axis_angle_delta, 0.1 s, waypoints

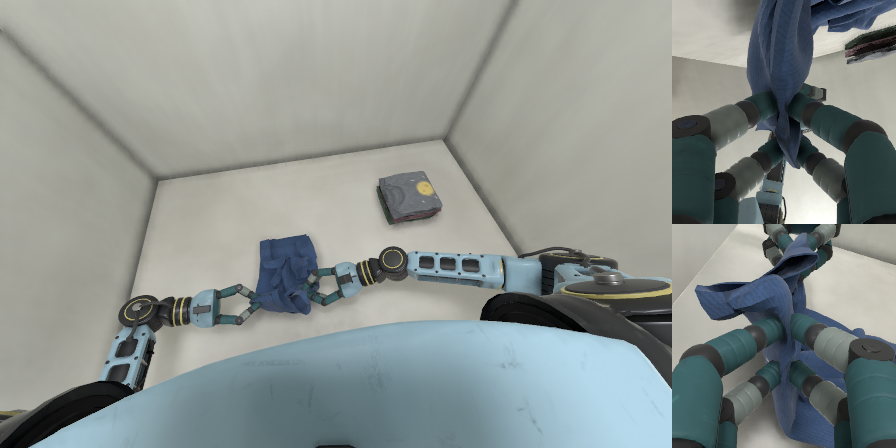R 264 24 901, -2 94 -33, 96 11 25, 0, tips 18 -6 131, 19 9 132, -19 8 132, -19 -6 132. L 261 163 902, 0 -95 -31, 96 -9 25, 0, tips 17 6 131, 19 -10 130, -19 -4 131, -19 11 131. Base. Camera 117 -13 1480, 49 -10 -87, -19 -98 0

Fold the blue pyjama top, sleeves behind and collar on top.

right position: 1.2 -0.1 0.3; rotation: 0.34 0.87 -0.35 9.3; thumb: 0.1 3.2 -2.3; index: 0.0 -4.5 -4.0; middle: 0.0 -4.5 -4.0; ring: 0.0 4.3 -4.0
left position: 1.2 0.0 0.4; rotation: -0.30 0.90 0.30 9.0; gripper: 0.0; thumb: 0.2 -3.3 -2.3; index: 0.0 4.2 -3.4; middle: 0.0 4.1 -3.9; ring: 0.0 -4.4 -3.7
base: 0.0 0.0 0.0
